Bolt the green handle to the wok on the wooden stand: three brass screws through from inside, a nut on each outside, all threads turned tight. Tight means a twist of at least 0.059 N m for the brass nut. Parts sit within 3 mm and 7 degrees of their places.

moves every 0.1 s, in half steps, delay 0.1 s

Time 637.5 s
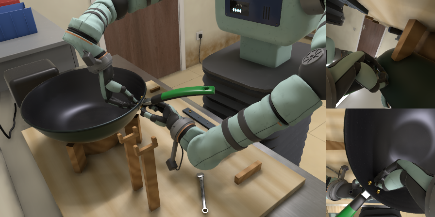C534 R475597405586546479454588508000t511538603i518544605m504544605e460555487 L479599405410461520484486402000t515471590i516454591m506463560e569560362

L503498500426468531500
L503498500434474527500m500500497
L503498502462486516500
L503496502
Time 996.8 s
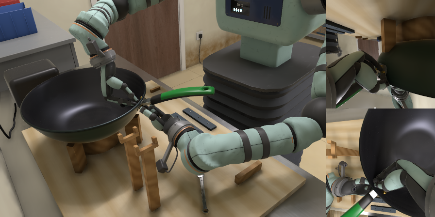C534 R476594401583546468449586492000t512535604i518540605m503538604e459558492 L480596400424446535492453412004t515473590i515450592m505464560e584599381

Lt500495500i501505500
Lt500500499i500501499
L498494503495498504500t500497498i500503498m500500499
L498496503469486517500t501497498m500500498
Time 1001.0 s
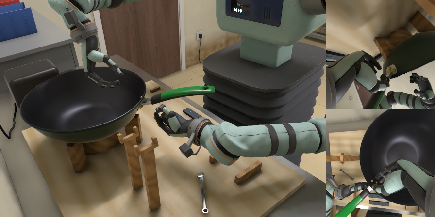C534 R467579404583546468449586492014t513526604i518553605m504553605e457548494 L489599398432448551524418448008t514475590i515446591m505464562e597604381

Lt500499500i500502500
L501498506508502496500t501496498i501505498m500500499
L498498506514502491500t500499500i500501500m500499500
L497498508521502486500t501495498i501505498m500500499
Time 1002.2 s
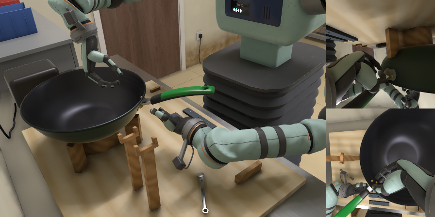C534 R467579404583546468449586492014t513526604i518553605m504553605e457548494 L485600401420450533500445416005t515473590i515448591m505463563e594603381

L496500509526504482500
L494498508528504483500
L494496508529506482500
L491494508528508483500
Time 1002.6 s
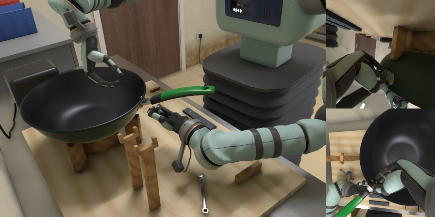C534 R467579404583546468449586492014t513526604i518553605m504553605e457548494 L484601403414456525491465407006t515473590i515448591m505463563e592603382

L488492509524508485500
L488490506520508490500
L489490504516508492500
L495492504
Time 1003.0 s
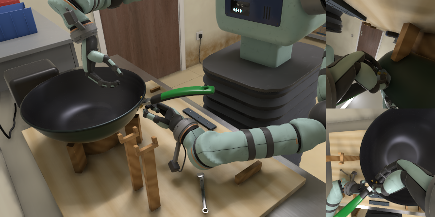C534 R467579404583546468449586492014t513526604i518553605m504553605e457548494 L481600404411461523482485403006t515474590i515448591m505463563e588602382

hold
hold
hold
hold
L500498500499498502500
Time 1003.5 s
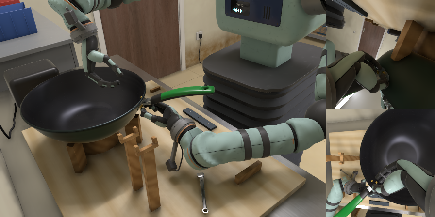C534 R467579404583546468449586492014t513526604i518553605m504553605e457548494 L480599404410462523480489403006t515474590i515448591m505463563e587602382

L499496502496498502500
L499496502
hold
hold
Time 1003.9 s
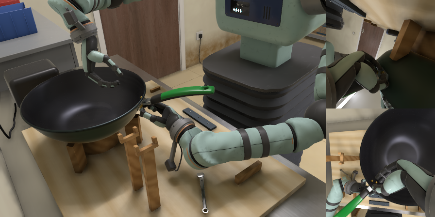C534 R467579404583546468449586492014t513526604i518553605m504553605e457548494 L479599404411462523481487403006t515474590i515448591m505463563e586601382

L502496504t500497500i500503500
Lt500495500i500505500
hold
Li501505500
Lt500502500i501505500
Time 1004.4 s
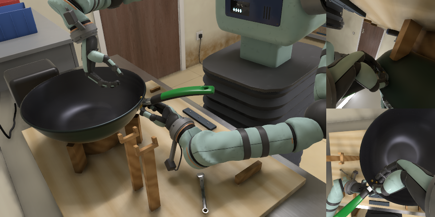C534 R467579404583546468449586492014t513526604i518553605m504553605e457548494 L479599405411462523481487403000t515470590i515452592m505463563e586601382

L502498501496498502500t501498498i501504498m500500499
L502498501483490509500t501497497m500500498
L502498501467482517500t501493497i501505497m500500497
L502498501460480520500
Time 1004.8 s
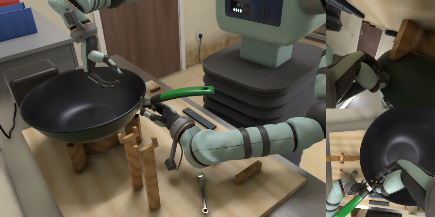C534 R467579404583546468449586492014t513526604i518553605m504553605e457548494 L479599405411460522484481403000t515471590i516453592m505463562e587602382

L502498501461482518500t500492497i501506497m500500498
L502498501462484516500i501507496m500500498
L502498501465484516500t500492496i501508495m500500497
L502498501480490510500t500491496
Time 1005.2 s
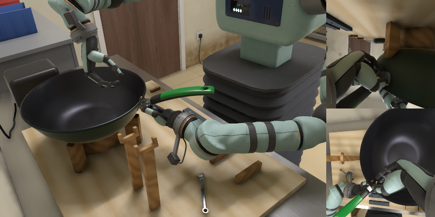C534 R467579404583546468449586492014t513526604i518553605m504553605e457548494 L479599405414454523504449414000t515470590i516453592m505463559e592603382

Li501509495m500500498
L503496502499500502500t500490495i501510494m500500498
hold
Lt501489494i501511493
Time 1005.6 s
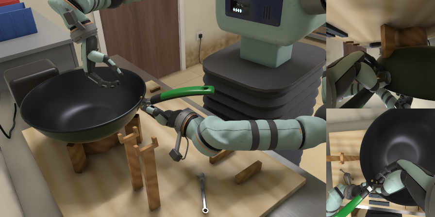C534 R467579404583546468449586492014t513526604i518553605m504553605e457548494 L479599405415453523509444418000t515469591i517454592m506463556e593604383

Lt501491496
L502498501t501500500i499499500m500500502
L503496500t501506502i499492502m500500505
L503496500t501508502i499489502
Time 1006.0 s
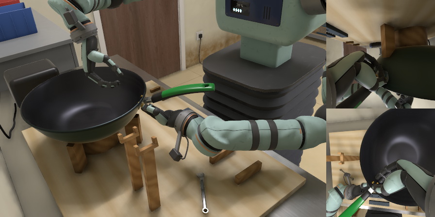C534 R467579404583546468449586492014t513526604i518553605m504553605e457548494 L479599405415452524509444418000t514466589i517458590m505463556e593604382

L503498500504502498500m500500504
L504498501521510489500
L506498499539518482500
L506498499543518480500t500501500i499500500m500500501
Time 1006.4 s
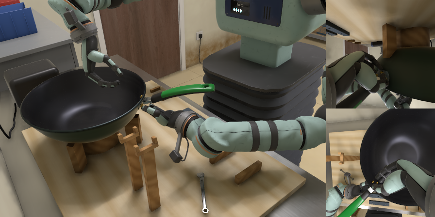C534 R467579404583546468449586492014t513526604i518553605m504553605e457548494 L480600404414454523504450414005t515473591i516448592m505463561e592603382

L504496501536516482500
L503496500520510490500
Lm500500501
hold
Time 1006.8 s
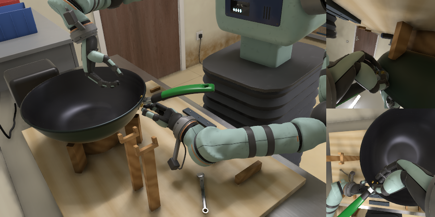C534 R467579404583546468449586492014t513526604i518553605m504553605e457548494 L480600404411459522489474404006t515474591i515447592m505463562e589602382

hold
R506466522t500497500i500502500m500503500 L508500503495496504500t500501500i500499500
R508438546 L512504504488490506500
R511442571m500502500 L516506505481486508500
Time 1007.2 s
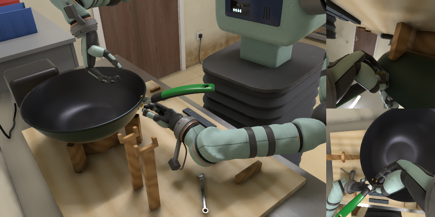C534 R467574407583546468449586492016t513525604i518553605m504554605e456547496 L481600404412458521491471405007t515474591i515447592m505463562e590603382

R514456591 L519510505473484512500
R512464603 L522512504470486513500
R513466605e501482594 L526512505470488513500
R513468605e508482594 L546508515471488508500e554514509
